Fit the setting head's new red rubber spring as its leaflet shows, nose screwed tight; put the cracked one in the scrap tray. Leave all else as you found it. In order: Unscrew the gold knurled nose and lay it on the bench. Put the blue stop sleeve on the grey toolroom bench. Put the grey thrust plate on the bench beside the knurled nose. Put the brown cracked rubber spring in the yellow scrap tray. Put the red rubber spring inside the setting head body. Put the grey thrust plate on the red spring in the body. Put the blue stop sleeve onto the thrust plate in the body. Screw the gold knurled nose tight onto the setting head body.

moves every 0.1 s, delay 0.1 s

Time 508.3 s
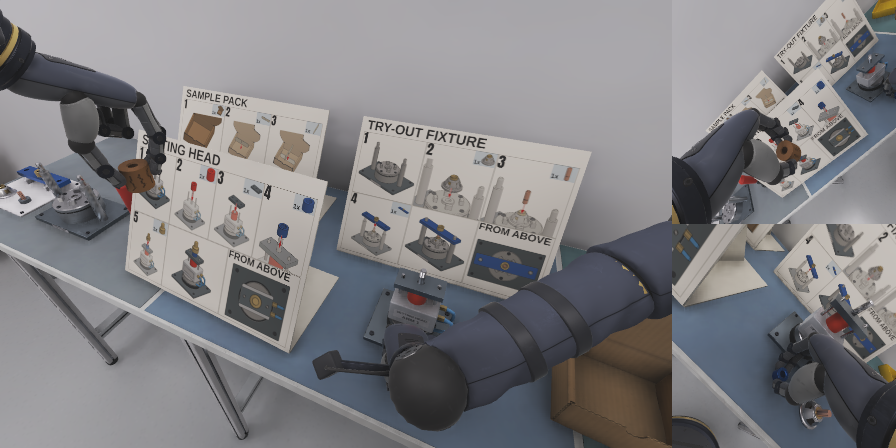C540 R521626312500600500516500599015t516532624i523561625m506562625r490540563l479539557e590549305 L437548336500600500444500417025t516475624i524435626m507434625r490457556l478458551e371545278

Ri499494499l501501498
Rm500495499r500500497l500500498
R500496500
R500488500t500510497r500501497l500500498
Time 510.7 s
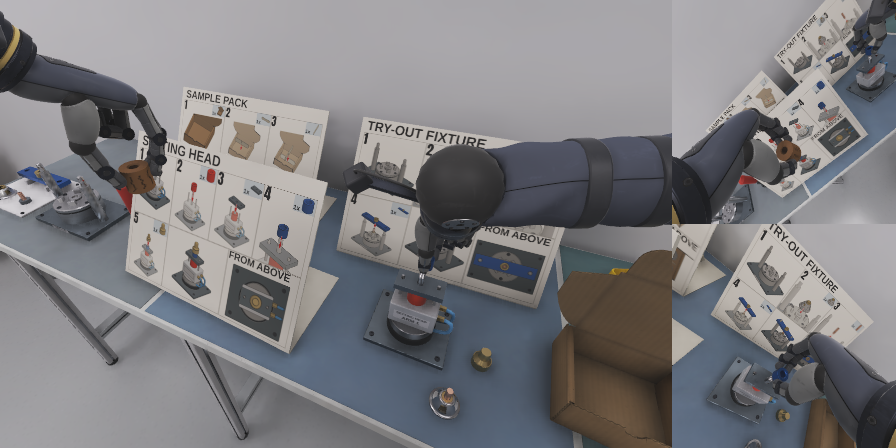C540 R532586336500600500540500592014t515532624i523561626m506561625r490542556l478542551e601528295 L437548336500600500444500417025t516475624i524435626m507434625r490457556l478458551e371545277

R499510500
R500512500t499509498i499494498r500501500
R500515500
R500513500
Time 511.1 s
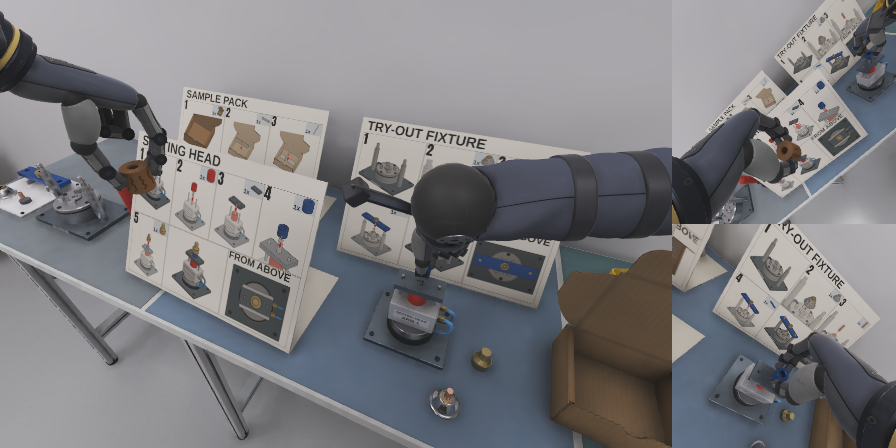C540 R532592336500600500540500592015t515531624i523560625m506561625r490542556l478542551e600531297 L437548336500600500444500417025t516475625i524435625m507435625r490457556l478458551e371545278

R500510500
Rt501510497
R500501499
hold
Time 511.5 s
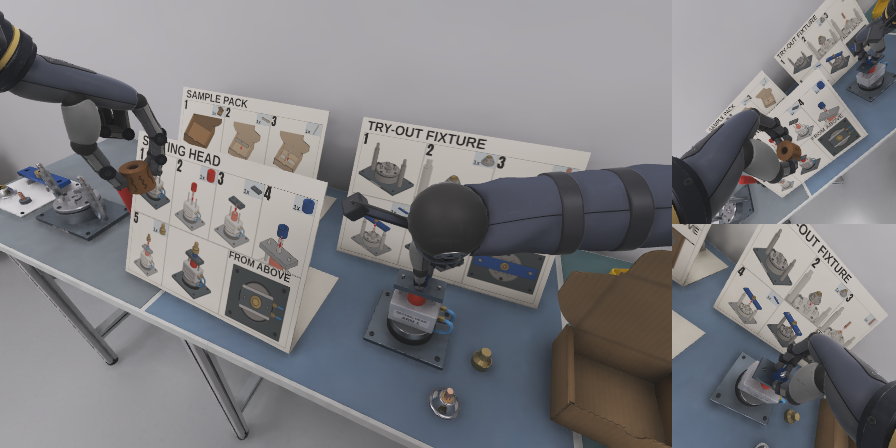C540 R532595336500600500540500592015t514531624i523560625m506561625r490543556l478542551e600533297 L437548336500600500444500417025t516475625i524435625m507435625r490457556l478458551e371545277

hold
Rt501508498i500497499m500496498
R501500500500499500500t500503500i500499500m500499500
Rt500499500i500501500m500501500
R500499500500499500500t500498500i500502500m500502500
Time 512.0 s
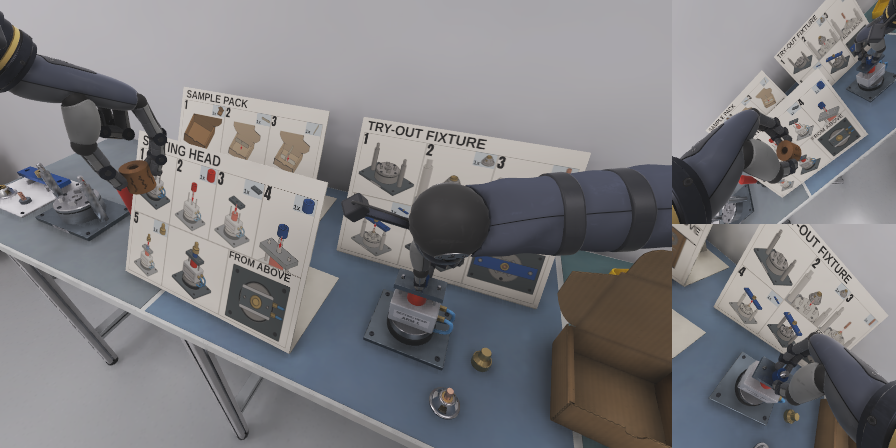C540 R532595336500600500539500592016t514530624i523560625m506561625r490543556l478542551e600533297 L437548336500600500444500417025t516475625i524435625m507435625r490457556l478458551e371545277

R500494500t500497500i500503500m500504500e502494497
R500487500500499501500t500496500i500504500m500504500e501490495 Lt500487496
R500476500t500493500i500509500m500508500r500499502l500499504
R502471498500499500500t501498500i500505500m500503500r500498506l500499503
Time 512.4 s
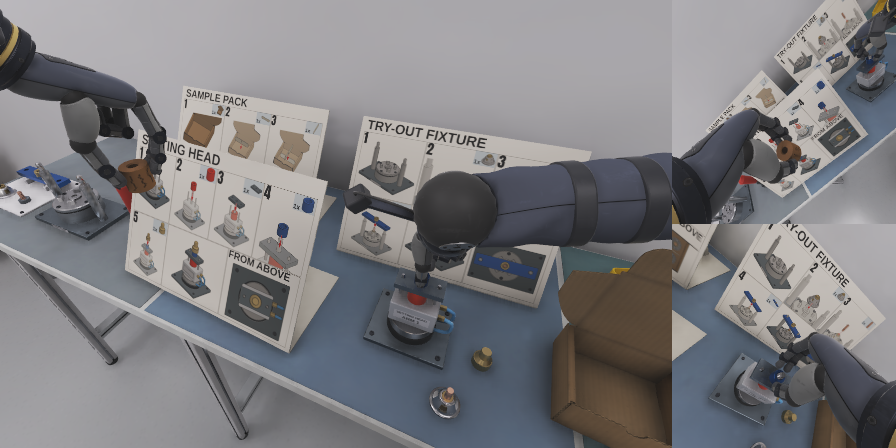C540 R532591336499600500538500592023t514527624i523564625m506566625r490543556l478542551e601530296 L437548336500600500444500417025t516475625i524434625m507434625r490457556l478458551e371545278

R513487491500493500500t501494500i500508500m500507500r500499504l501498506
R525509484500487500500r500499503l500499503
R533525480500484500500r500500502l500500503
R535531478500482500500l500500502
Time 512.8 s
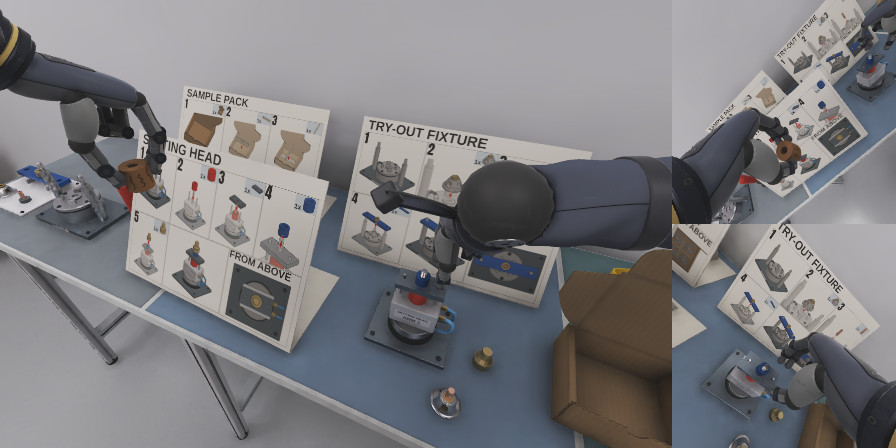C540 R541590331500600500522500597038t515520624i523573625m506573625r490541561l478540557e614532285 L437548336500600500444500417025t516475624i524435625m507434625r490457556l478458551e371545278

R535532477500481500500r500500502
R533532478500482500500r500500502
R529530481500484500500r500500502l501500501
R524528484500487500500r500500502
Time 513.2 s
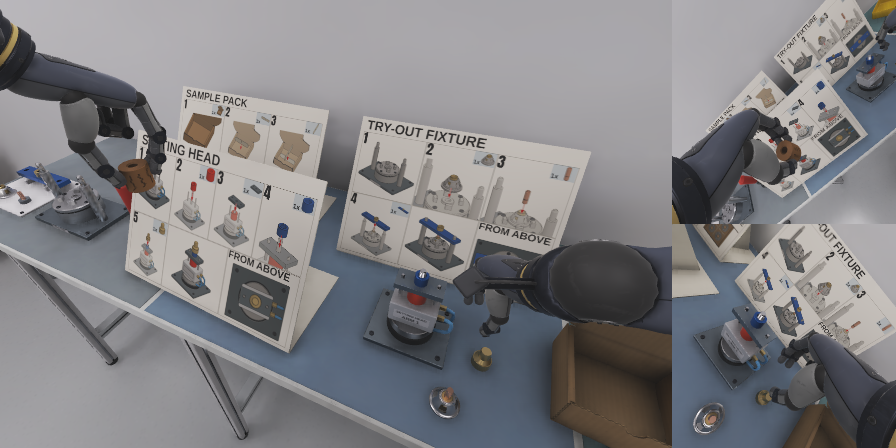C540 R554603322500600500498500600039t515520624i523573625m506574625r490541564l478540558e627542269 L437548336500600500444500417025t516475624i524435625m507434625r490457556l478458551e371545278

R514526491500493500500
R505523497r500499501l500499501
R500514500r500499501
R499505500500500500500
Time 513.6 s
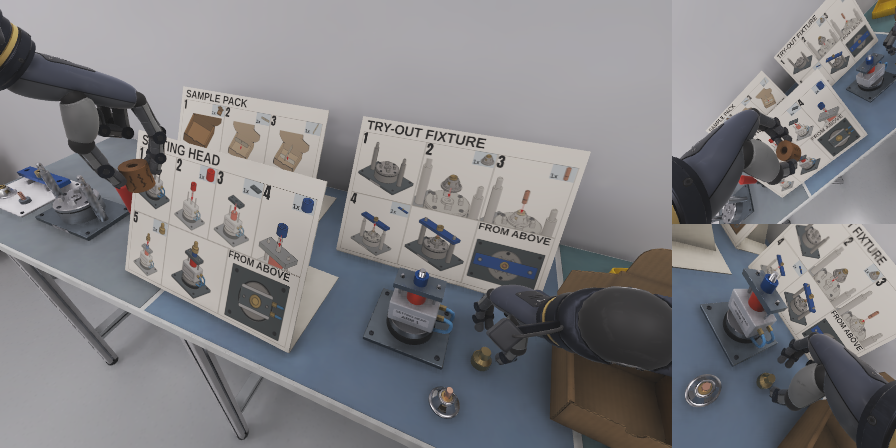C540 R559613319500600500489500599039t515520624i523573625m506574625r490540565l479539559e633549258 L437548336500600500444500417025t516475624i524435625m507434625r490457556l478458551e371545278

R500500500
hold
hold
hold
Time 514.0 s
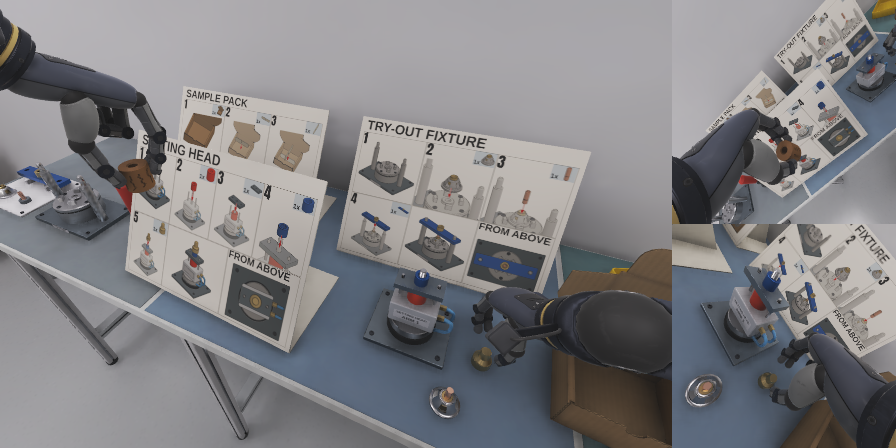C540 R559614319500600500489500599039t515520624i523573625m506574625r490540566l479539560e633549258 L437548336500600500444500417025t516475624i524435625m507434625r490457556l478458551e371545278

hold
R500499501
hold
hold
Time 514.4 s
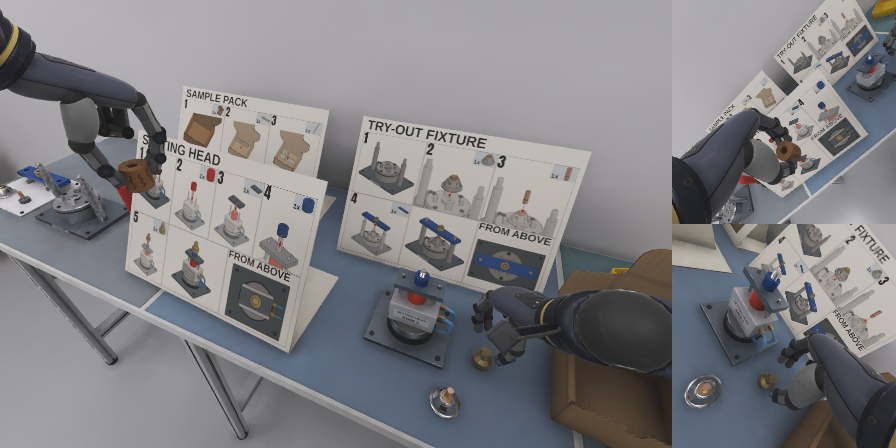C540 R559614319500600500489500599039t515520624i523573625m506574625r490540566l479539560e633549258 L437548336500600500444500417025t516475624i524435625m507434625r490457556l478458551e371545278

hold
R500508499
R499516499e498502505
R500523499
R500525500t500501500i500499500m501499500
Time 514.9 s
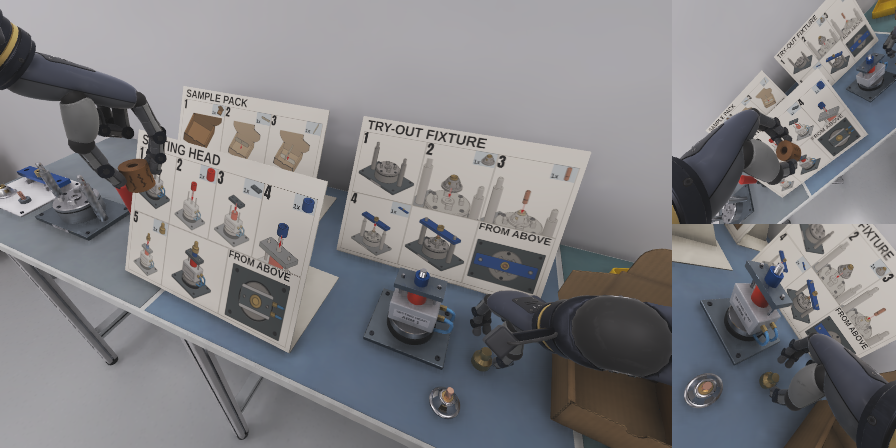C540 R559617319500600500489500599039t515520624i523573625m506574625r490540566l479539560e633549259 L437547336500600500444500417025t516475624i524435625m507434625r490457556l478458551e371545278

R500522499t500506499i500497499m500497499r500500499l500501499
R500515500t500501500i500499500m500499500r499500500l500501500
R500507500t500506499i500497499m500497499r500500499l500500499
Rt500499500i500500501m500500501r500500501l500500501
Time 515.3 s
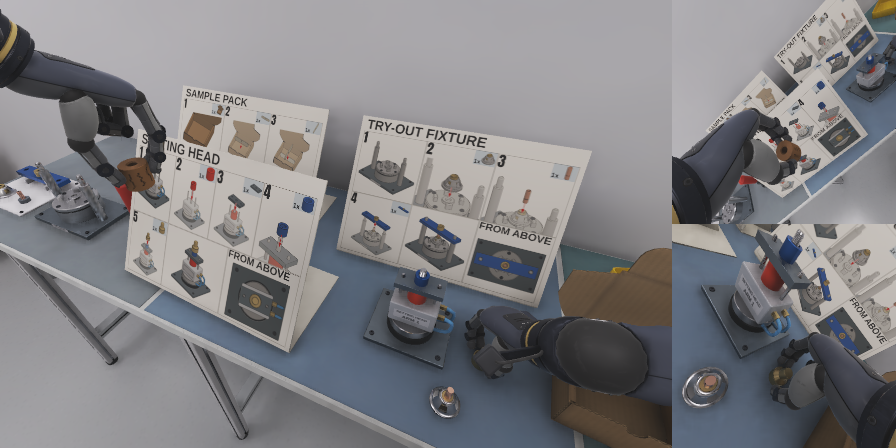C540 R559626319500600500489500599034t515523624i523572625m506572625r490540565l478539559e632553261 L437547336500600500444500417025t516475624i524435625m507434625r490457556l478458551e371545278

hold
Ri500498500m500497500
Ri500494500m500494500
hold
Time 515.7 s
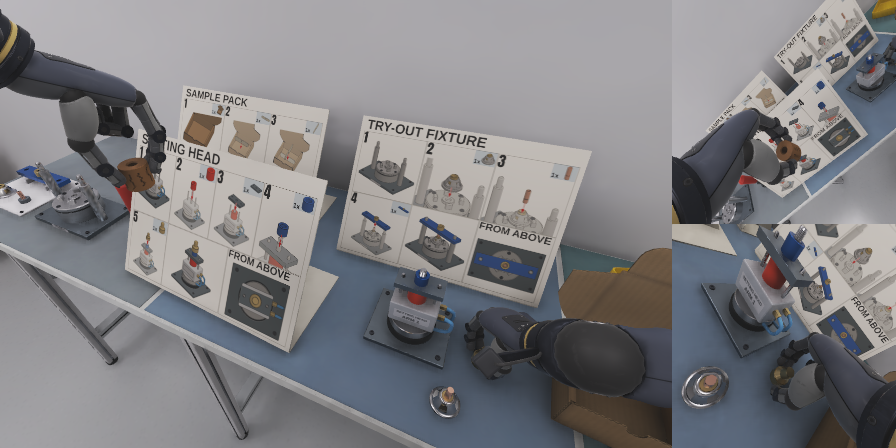C540 R559626319500600500489500599033t515522624i523570625m506570625r490540566l478539560e632553261 L437547336500600500444500417025t516475624i524435625m507434625r490457556l478458551e371545278

Ri500495500m500495500
Ri500494500m500494500
Ri500494500m500494500
Ri500494500m500494500
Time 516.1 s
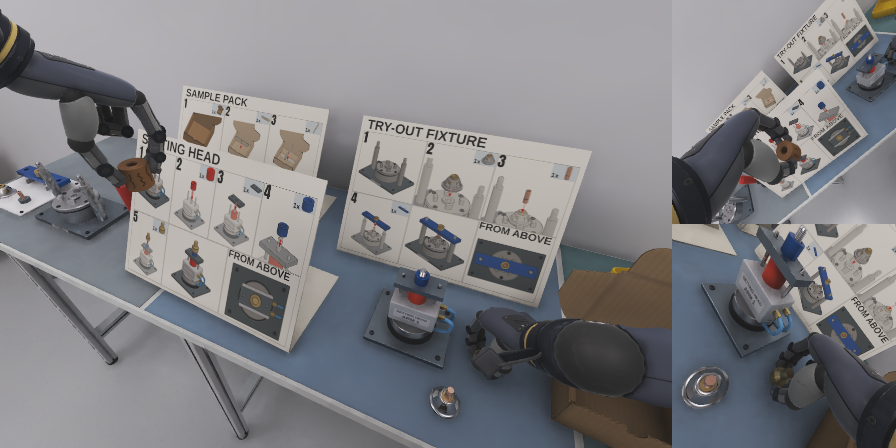C540 R559626319500600500489500599027t515522624i524563626m506563626r490540566l478539560e632553261 L437547336500600500444500417025t516475624i524435625m507434625r490457556l478458551e371545278

Rt500504500i500499499m500499499l501500499
Rt501511499i499498499m500498498r500501498l501500498
Rt501517497i499496498m500496497r500500497l501500497
Ri499494498m500494497
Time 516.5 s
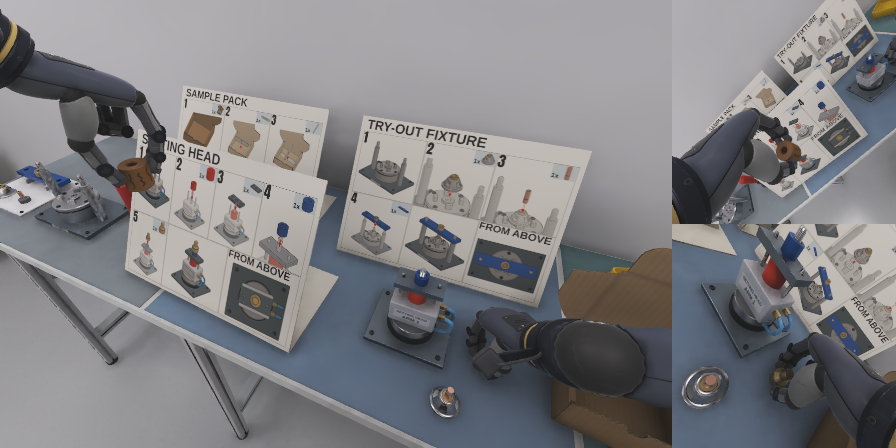C540 R559626319500600500489500599024t515523624i523562626m506562625r490540565l479539559e632553261 L437547336500600500444500417025t516475624i524435625m507434625r490457556l478458551e371545278

Rt501516496i499491497m500491497r500500497l501500497
Rr500500497
Rr500500497l500500498
Rr500500497l500500498
R500499500
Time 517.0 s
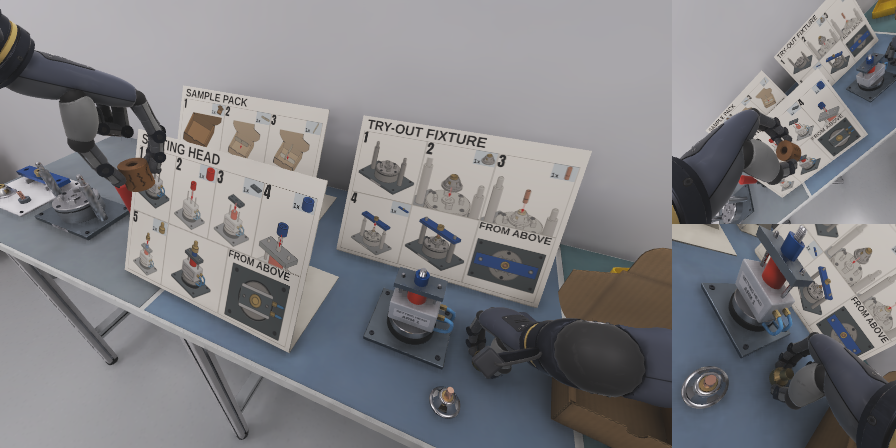C540 R559626319500600500489500599023t515524624i524562625m507562626r490540561l479539555e632553261 L437547336500600500444500417025t516475624i524435625m507434625r490457556l478458551e371545278

R500493500r500501497l500501498
R500484500
R499472500
R498462500500499500500i499492498r499501498l500501498
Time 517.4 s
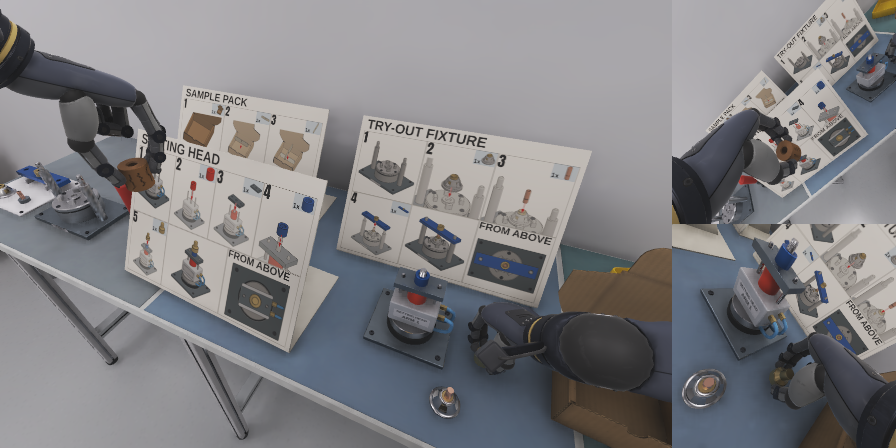C540 R559622319500600500489500599023t515524624i524562625m507562626r491541558l479540553e632552260 L437547336500600500444500417025t516475624i524435625m507434625r490457556l478458551e371545278

R495456503500495500500
R490454507499490500500e499479500
R485453511499486500500r500502499l500501499e495477507
R481454512500484500500e493478510
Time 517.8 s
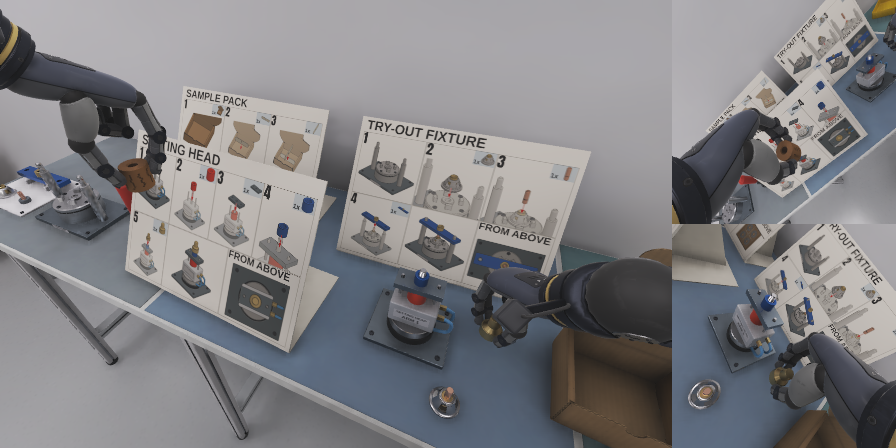C540 R556603321500600500479500598023t515524624i524561626m507562626r490541556l478541551e633546258 L437548336500600500444500417025t516475624i524435625m507434625r490457556l478458551e371545278

R479456513500484500500
R478459514500483500500
R473470518500483500500
R468482521500483500500
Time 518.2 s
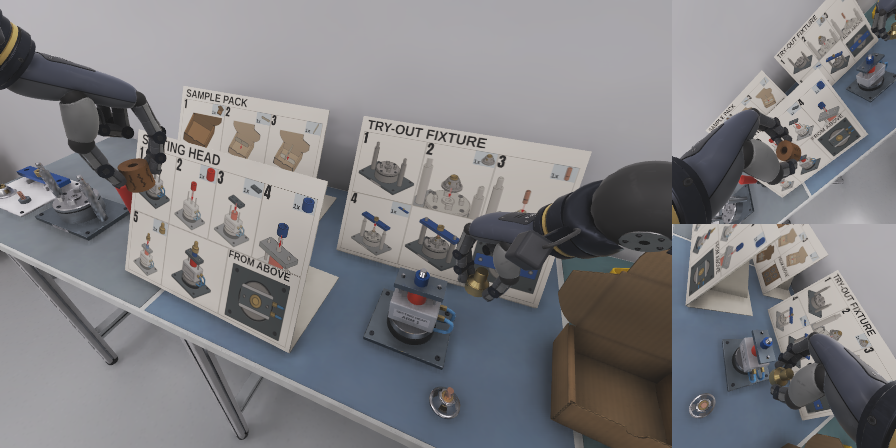C540 R547584327500600500455500589023t515524624i524561626m507562626r490543556l478542551e629536264 L437547336500600500444500417025t516475624i524435625m507434625r490457556l478458551e371545278

R467492521500485501500
R471499519500488501500
R482508512500493500500e487498518
R492514505e496502508
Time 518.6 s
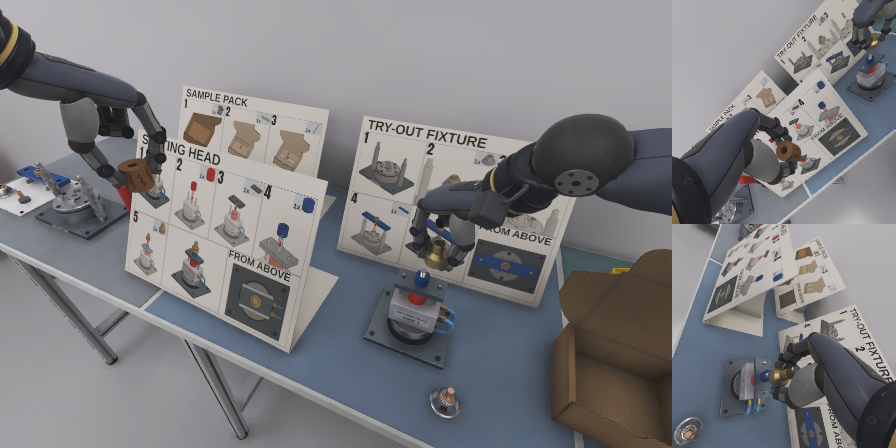C540 R533582335500600499437501578023t515524624i524561626m507562626r490543556l478542551e620532277 L437548336500600500444500417025t516475624i524435625m507434625r490457556l478458551e371545277

R499511500e500503502 Lt502487497m499506497
Rt502515496
hold
hold
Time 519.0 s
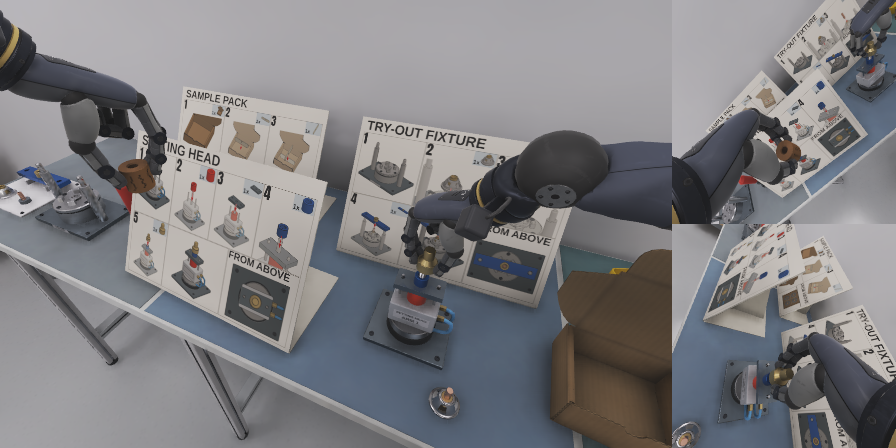C540 R532586336500600500437500578023t515524624i524561626m507562626r490543556l478542551e618533280 L437548336500600500444500417025t516475624i524434625m506435625r490457556l478458551e371545278

R499502501
R498505502
R499506502
R500505501
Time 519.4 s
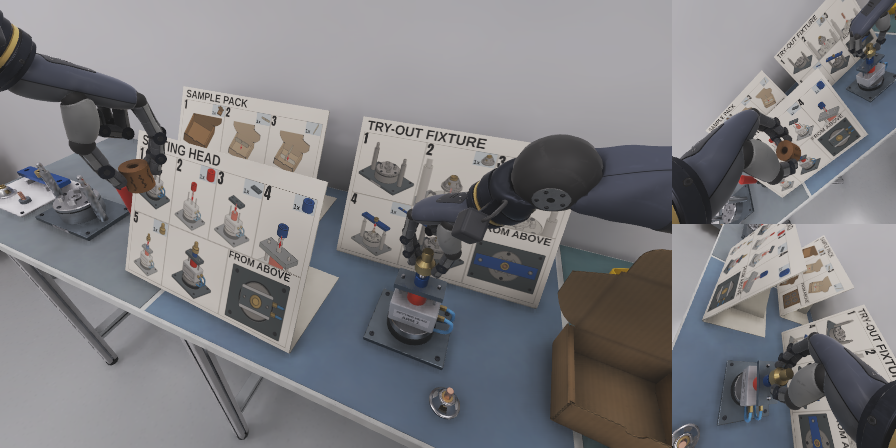C540 R532588337500600500437500578023t516524624i524561626m507561626r490543556l478542551e618533280 L437548336500600500444500417025t517475624i524434625m506435625r490457556l478458551e371545278

R500505500
R500505499 Lt500487497
hold
R500501500
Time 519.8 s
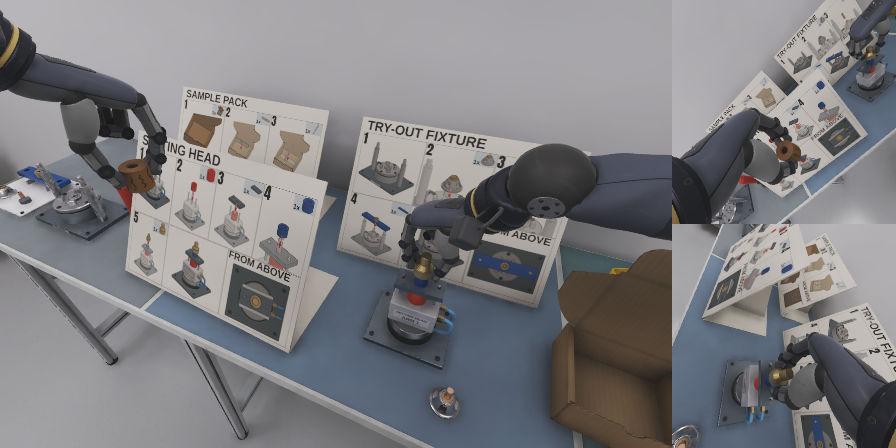C540 R532590337500600500437500578023t516523624i524561626m507561626r490543556l478542551e618535281 L437548336500600500444500417025t516475624i524434625m506435625r490457556l478458551e371545278

hold
R500500500500499500500
hold
hold
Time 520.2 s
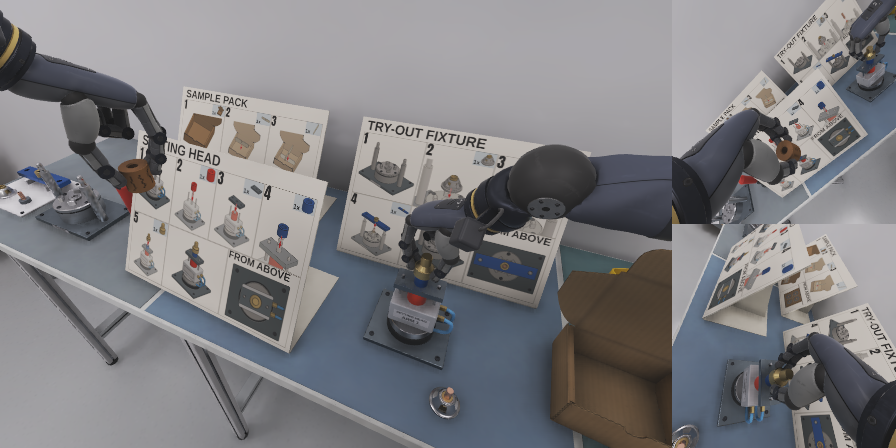C540 R532590337500600500436500577023t516523624i524561626m507561626r490543556l478542551e618535281 L437548336500600500444500417025t516475624i524435625m506435625r490457556l478458551e371545278

R500500500500512500500
R500500500500525500500
R501500500500537500500e488498513
R501500500500546500500
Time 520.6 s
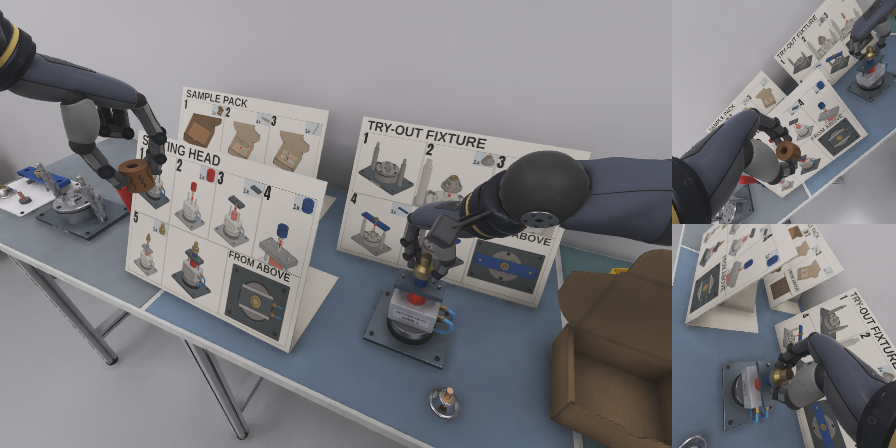C540 R532590337500600500465500594023t515523624i524561626m507561626r490543556l478542551e616533283 L437548336500600500444500417025t516475624i524435625m506435625r490457556l478458551e371545278

R501500500500552500500
R501500500500554499500
R501500499500555499500e454482530
R501500499500555499500e452482526
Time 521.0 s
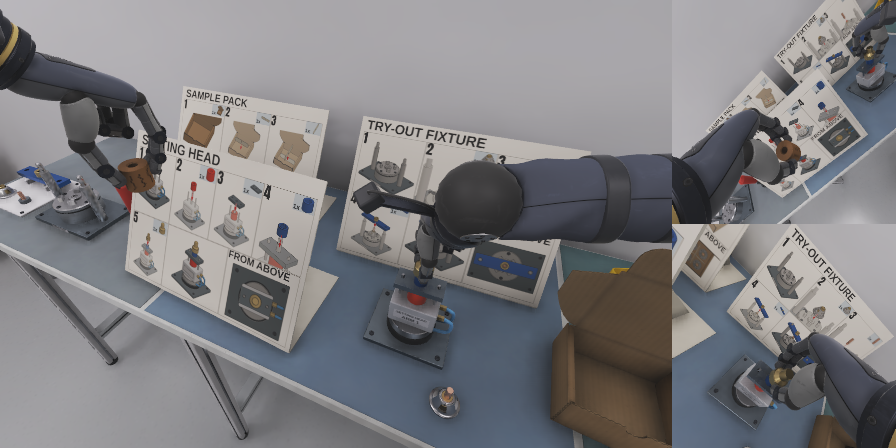C540 R533590337499600500533500594023t515523624i524561626m507561626r490543556l478542551e605530292 L437548336500600500444500417025t516475624i524435625m506435625r490457556l478458551e371545278

R500500499499554499500e449475519
R500501498499554500500e445464510
R500500498499555500500e450468505
R500500498499555500500e457480504
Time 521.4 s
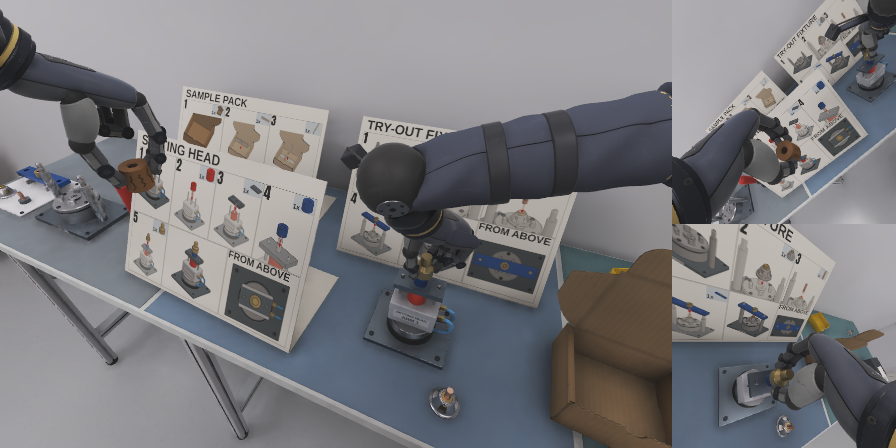C540 R533590336499600501591500540023t515523624i524561626m507561626r490543556l478542551e584519300 L437548336500600500444500417025t516475624i524435625m506435625r490457556l478458551e371545278

R499500499499555500500t503516497m499492497
R499500499500555500500e480507509
R499500499500554501500 Lt499487497m500505498
R498500499499554501500
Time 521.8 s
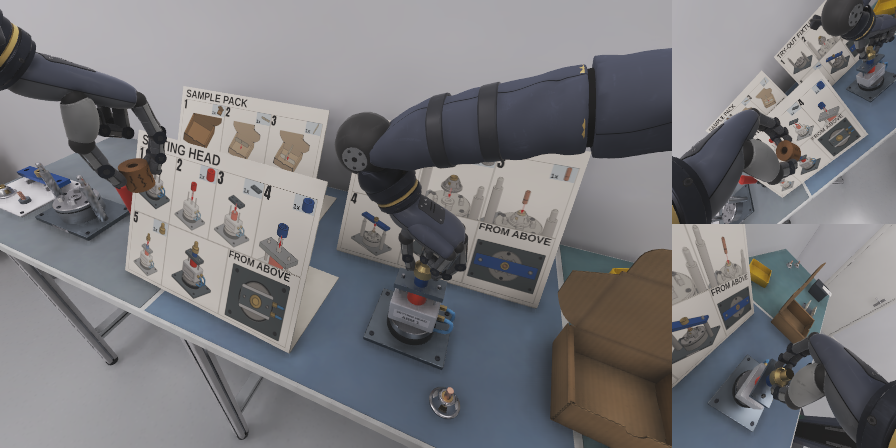C540 R533590336500600501592500460023t515524624i524561626m506562626r490543556l478542551e570516303 L437548336500600500444500417025t516475624i524435625m506435625r490457556l478458551e371545278

R498500499499555501500
R498500500500555501500
R498501500500554501500
R498500500500554501500
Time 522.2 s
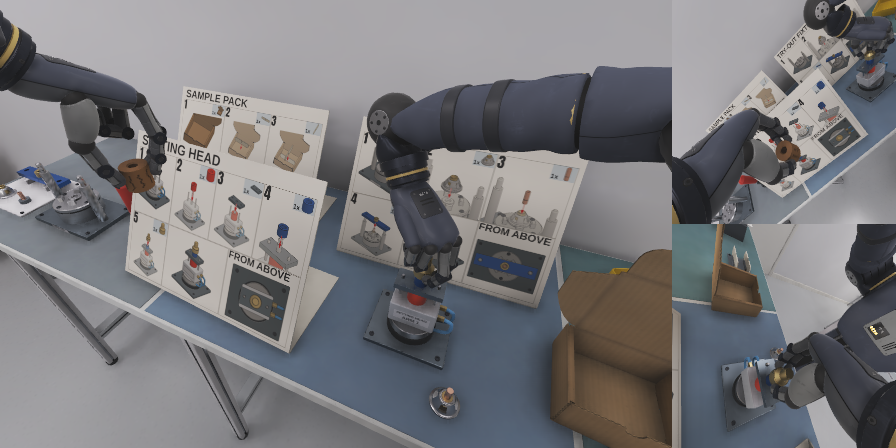C540 R533590335501600500533500406023t515524624i524562626m506562626r490543556l478542551e572521305 L437548336500600500444500417025t514474624i524435625m506434625r490457556l478458551e371545278

R498500501500555501500 Lt502488497
R498501501500555501500
R499500501500554501500
R499500502501554501500e541497478
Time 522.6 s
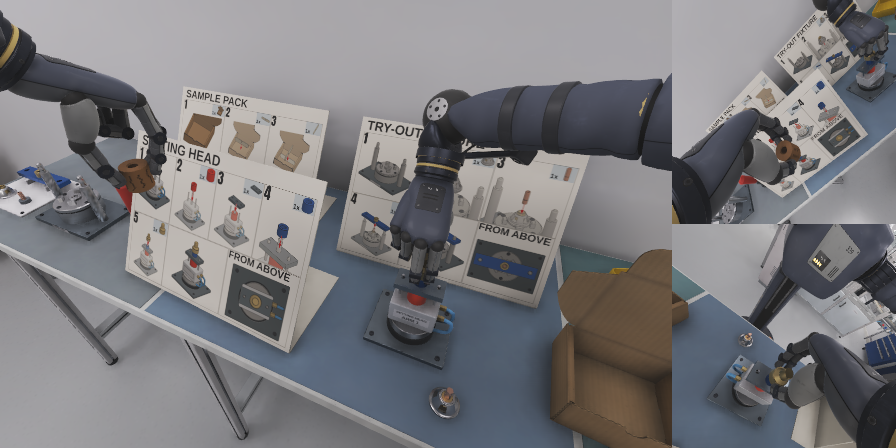C540 R532590336500600500445500417023t516524624i525562626m506562626r490543556l478542551e588522300 L437548336500600500444500417025t515474624i524435625m506434625r490457556l478458551e371545278

R499501502501554501500
R500500502500554501500e540496471
R500500502500554500500e537498470
R500501502501553500500
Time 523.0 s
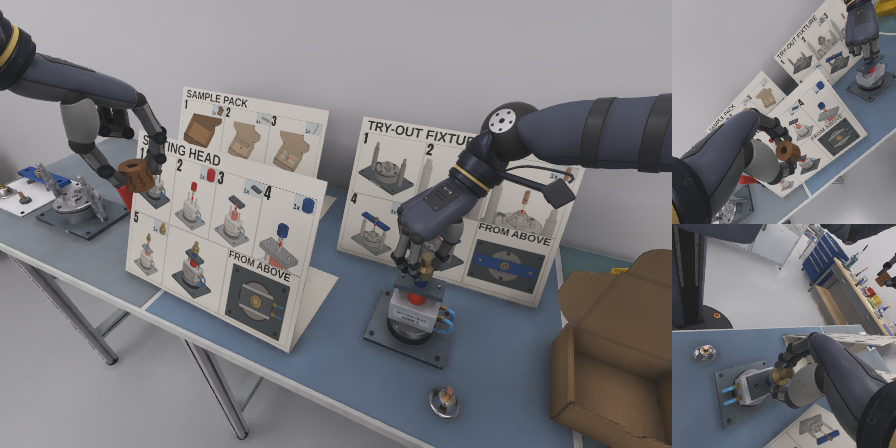C540 R531590336501600500401501483023t516524624i525562626m506562626r490543556l478542551e605520288 L437548336500600500444500417025t515474624i524435625m506434625r490457556l478458551e371545278

R500500502501543501500e515485476
R500500501500529501500t501513497i498493498m500494498e509492485
R500501501500517501500t500505499i499497499m500498499
R500501501500508500500t500499500i500501500m500501500
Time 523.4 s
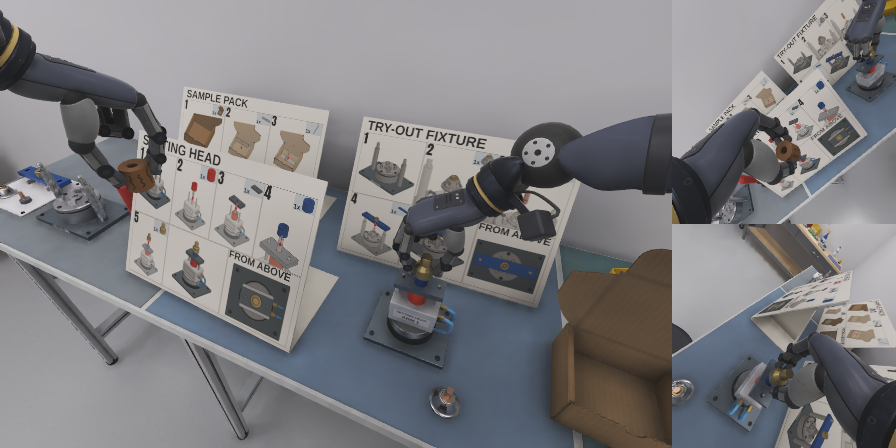C540 R532590337499600500405499531023t516523625i524561626m507562626r490543556l478542551e609515280 L437548336500600500444500417025t515474624i524435625m506434625r490457556l478458551e371545278

R500500501500503500500t500498500i500502500m500502500 Lt503487497
Rt500497500i500504500m500503500
Rt501497500i500505500m500504500
Rt500495500i500510500m500509500r500499502l500499501
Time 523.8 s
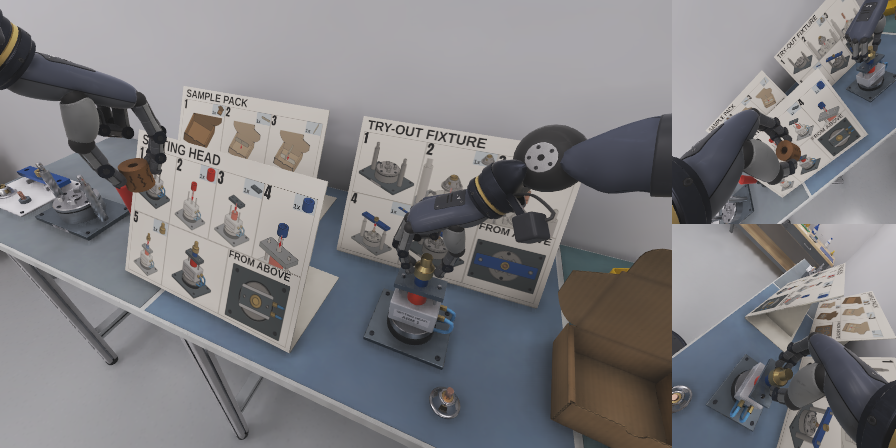C540 R532590337499600500406499533029t516520625i524564626m507564626r490543556l478542551e609514280 L437548336500600500444500417025t516475624i524434625m506434625r490457556l478458551e371545278

Rt499498500i500507500r500498506l501498505
Rt499502500r500499505l500498504
R500500499r500499503l501498506
Rr500498504
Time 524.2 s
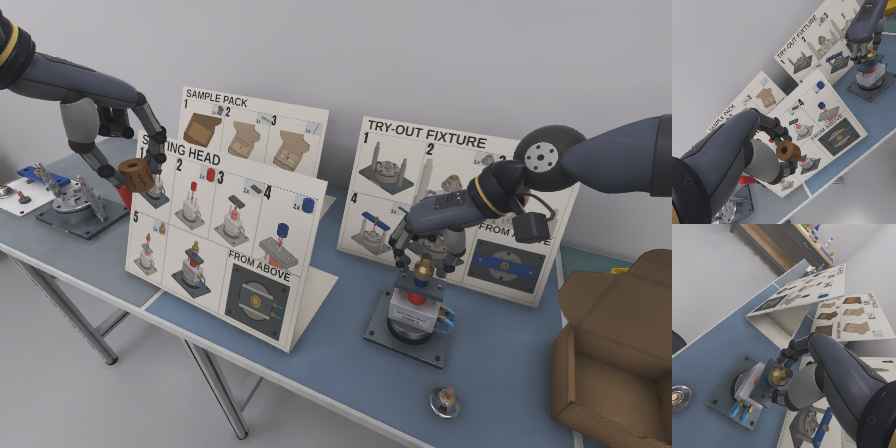C540 R532590337499600500406499533038t515519625i524572626m507572626r490541561l478540555e609514280 L437548336500600500444500417025t516475624i524434625m506434625r490457556l478458551e371545278

R500500499l501499504
hold
Rr500500502
hold
R500500500500495500500r500501501
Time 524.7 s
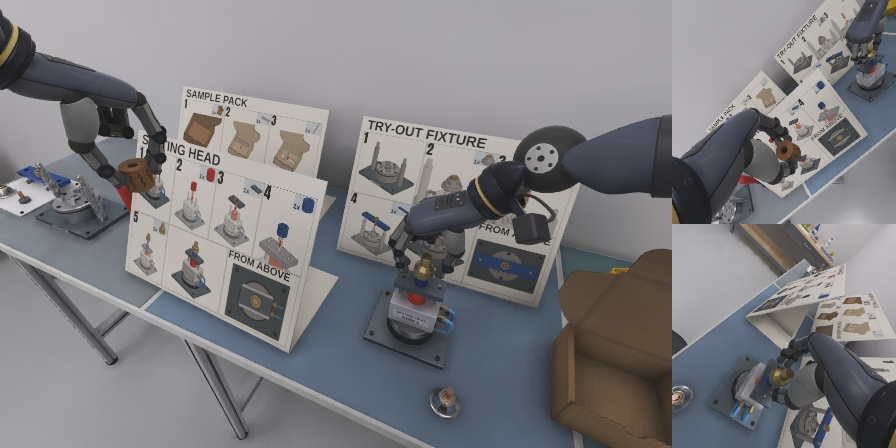C540 R531590336499600500406499533037t515521625i524572626m507573626r490539565l479539559e609514280 L437548336500600500444500417025t516475624i524434625m506434625r490457556l478458551e371545278

R500500500500485500500r500501501 Lt500487497m500505499
R500500500500472499500
R501501500500458499500
R500501500500449500500
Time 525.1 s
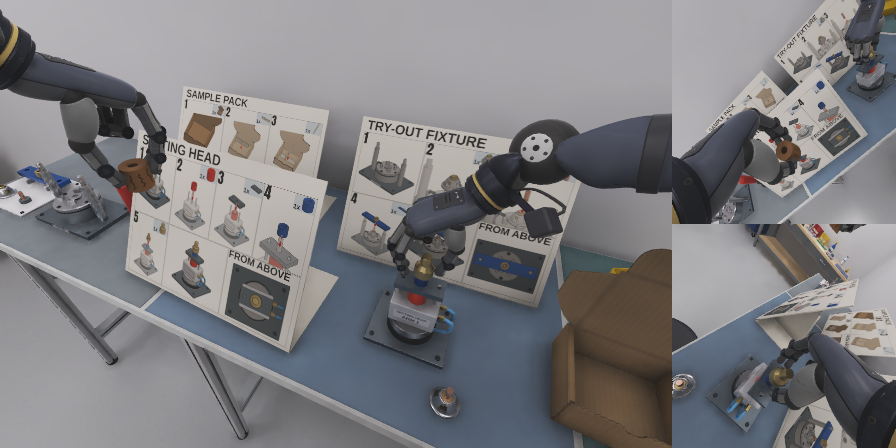C540 R532590336501600500400501503037t515521625i524572626m507573626r490540566l479539559e608523286 L437547336500600500444500417025t515474624i524434625m506434625r490457556l478458551e371545278

R499500500500447501500
R499500500500447500500
R500500500500447499500
R500500500500446499500
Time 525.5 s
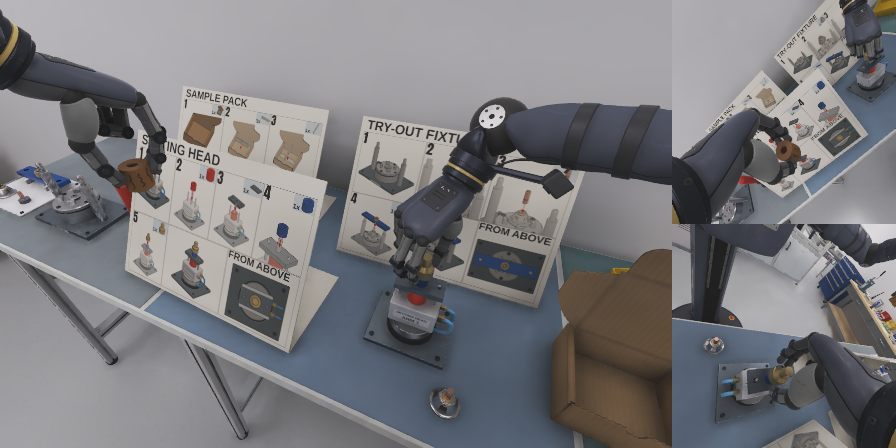C540 R532590336499600501422500438037t515521625i524572626m507573626r490540566l479539559e600530296 L437548336500600500444500417025t515474624i524434625m506434625r490457556l478458551e371545277

R500500500500446499500e458501521
R500500499500447499500
R500499499500447498500e463491511
R500499500501447498500e464479505
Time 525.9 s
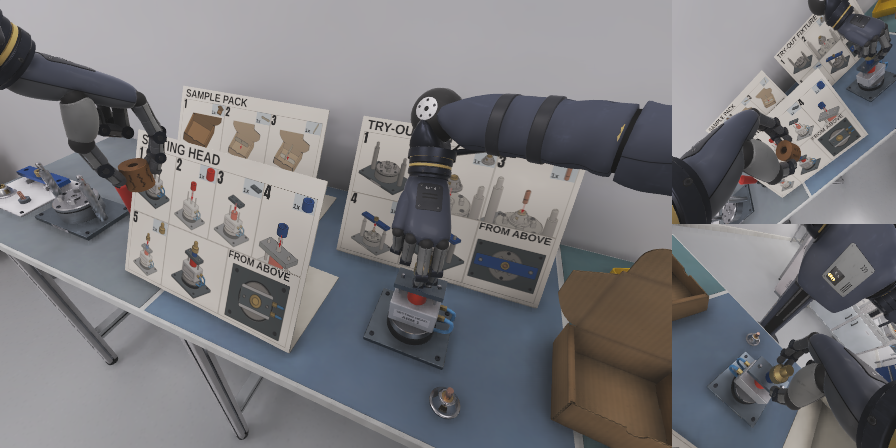C540 R532590336498600500491500400037t515521625i524572626m507573626r490540566l479539559e583531305 L437548336500600500444500417025t515474624i524434625m506434625r490457556l478458551e371545278

R500499500501447499500e471476500
R500500499500446499500 Lt502488497m500506498
R501500500500446499500
R501500500501447499500e499487495
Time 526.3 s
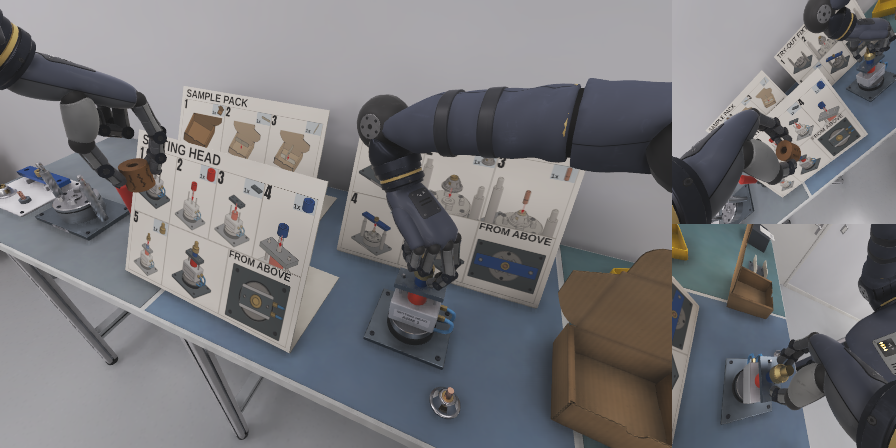C540 R532590336499600500565500424037t515521625i524572626m507573626r490540566l479539559e572524306 L437548336500600500444500417025t515474624i524434625m506434625r490457556l478458551e372545278

R501499500501447500500
R500499500500447500500e507476487
R500499500500447500500
R501499499500447499500e521484485
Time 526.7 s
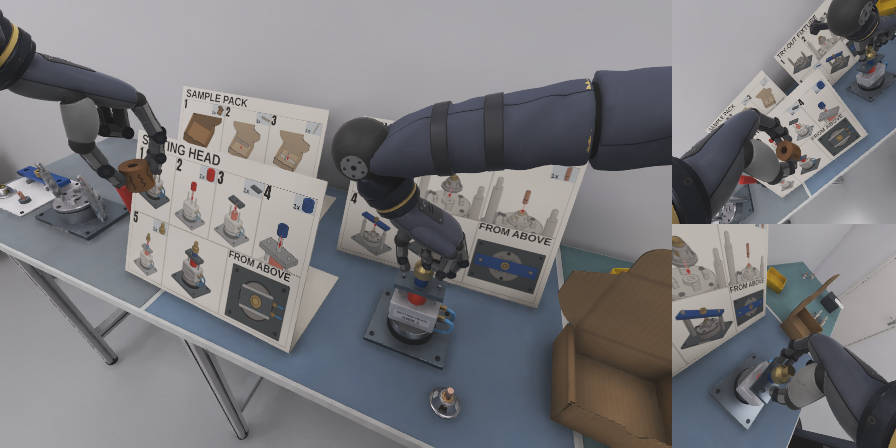C540 R532590336499600500600501495037t515521625i524572626m507573626r490540566l479539559e573517303 L437548336500600500444500417025t516474624i524434625m507434625r490457556l478458551e371545278

R501500499500448500500
R501500499500448500500
R501500499500447500500
R500500499500452500500
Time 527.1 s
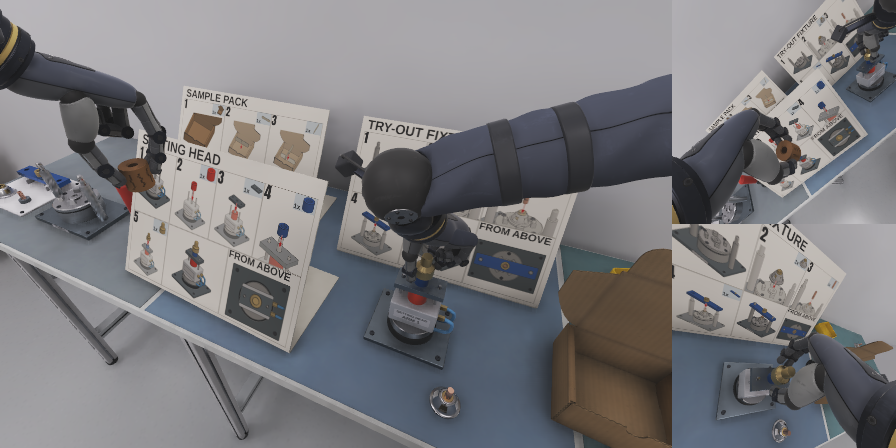C540 R532590336500600500573500568037t515521625i524572626m507573626r490540566l479539559e585513296 L437547336500600500444500417025t516474624i524434625m507434625r490457556l478458551e371545278

R500500500501463501500
R501500500501476501500
R501500500500489500500
hold
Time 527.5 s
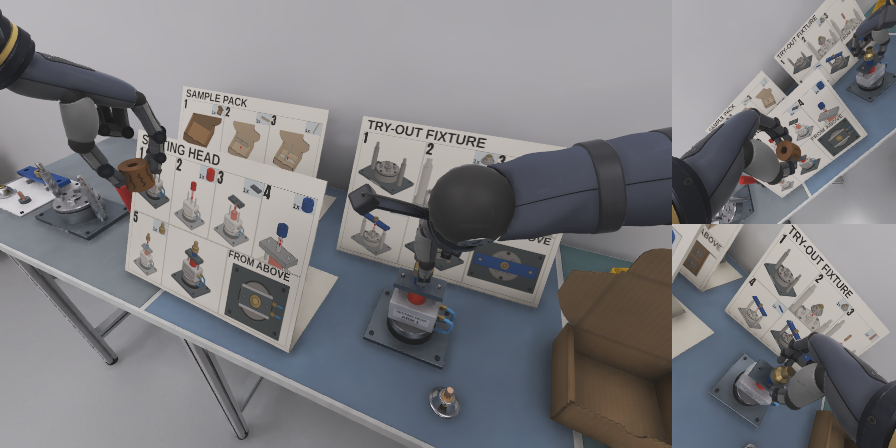C540 R532590336500600501522499598037t515521625i524572626m507573626r490540566l479539559e601517289 L437547336500600500444500417025t516474624i524434625m507434625r490457556l478458551e371545278

R499500500
hold
Rt500506500i499493500m500494500
hold
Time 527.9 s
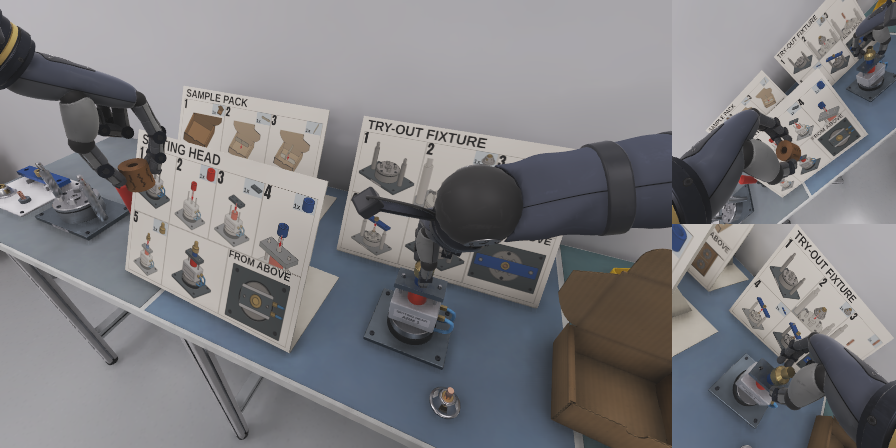C540 R532590336500600500522500598037t515521625i524572626m507573626r490540566l479539559e601517289 L437547336500600500444500417025t516474624i524434625m507434625r490457556l478458551e371545278

Ri500493500m500494500
Rt500505500i500493500m500493500
Rt500500499i500498499m500493499
Rt500504499i499497499m500498499
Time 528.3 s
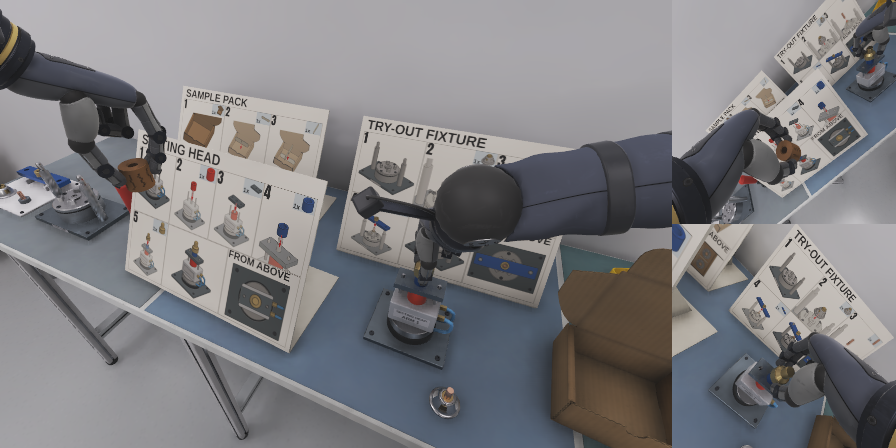C540 R532590336500600500522500598025t515526625i524565626m507566627r490540566l479539559e601517289 L437547336500600500444500417025t516474624i524434625m507434625r490457556l478458551e371545278

Rt500510497i499495498m500496497r500500498l500501499
Rt501516496i499492498m499494497r500500497l501500497
R500499499500505500500t501514497i499493498
R500499500500515500500t501512497r500500497l501500497
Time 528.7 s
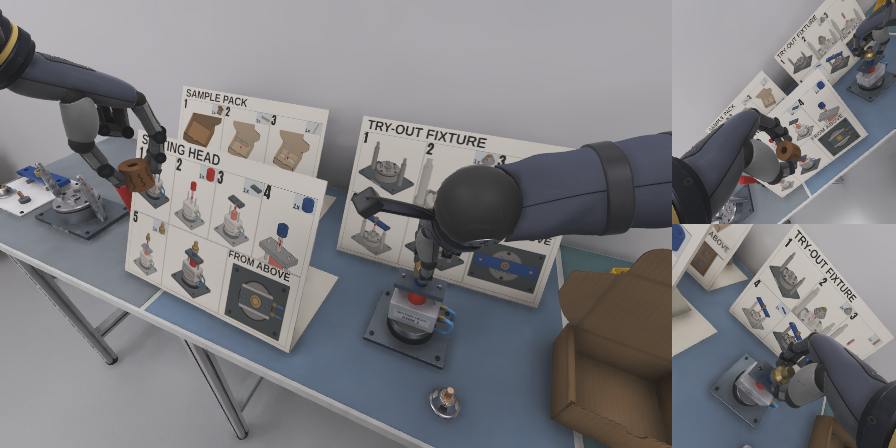C540 R532590336500600500523500597023t515527624i524565626m506565626r490540564l479539558e600516290 L437547336500600500444500417025t516474624i524434625m507434625r490457556l478458551e371545278

R500500500500529500500i499493498r500500497l500500497
R500500500500542500500t501512497
R500500500500550500500t501513497r500500497l500500498
R500499500500553500500i499492498l500501498e459499519
